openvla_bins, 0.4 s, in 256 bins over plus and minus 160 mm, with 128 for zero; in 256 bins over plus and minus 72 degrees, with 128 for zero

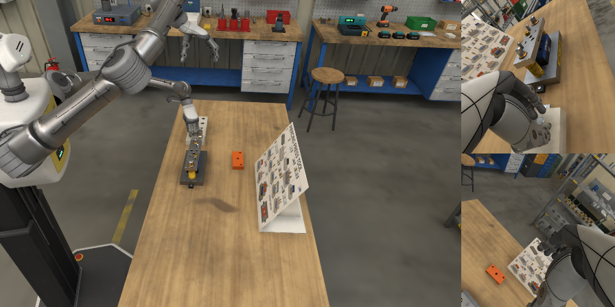R -123 -363 1171, -4 78 63, 97 -12 21, 104, tips 9 -10 133, 25 112 135, 7 113 135, -11 113 131. L -220 -118 1675, -3 78 63, -48 -57 67, 25, tips 15 -30 134, 26 -71 135, 6 -71 135, -11 -44 71. Base. Camera 1031, 3 -78 -63

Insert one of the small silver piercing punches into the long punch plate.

128 128 128 128 128 128 255 128 128 128 128 128 128 128 128 128 128 128 128 128 128 128 128 128 128 33 129 122 128 128 133 128 128 133 128 128 128 128 128 128 128
